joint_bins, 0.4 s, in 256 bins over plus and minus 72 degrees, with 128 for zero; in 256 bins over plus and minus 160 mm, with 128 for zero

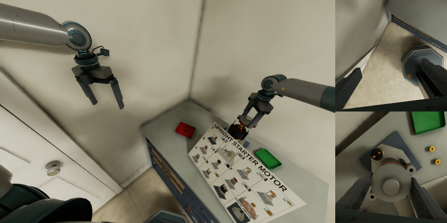R joints 94 44 -103 79 -85 81 -64, 698 -359 1098, 0 0 -100, -99 -14 0, 78. L joints -23 127 28 120 120 -73 42, 469 371 1290, 0 0 -100, 0 -100 0, 128. Torso joints 878. Base. Camera 138 18 1609, 72 16 -68, 21 -98 0

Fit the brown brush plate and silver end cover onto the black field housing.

125 127 128 128 126 125 130 134 128 128 128 128 128 128 128 255 128 128 128 128
